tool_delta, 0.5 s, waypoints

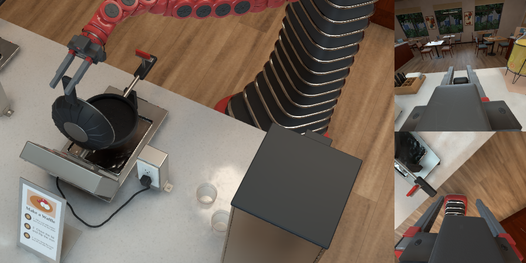R -186 1345 1350, 0 100 0, -29 0 96, 80. L -301 1144 852, -44 17 -88, -89 0 45, 32. Camera 2493, 3 84 54, 100 -3 0

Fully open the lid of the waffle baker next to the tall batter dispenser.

R500501500500500500500 L500501502500500499494
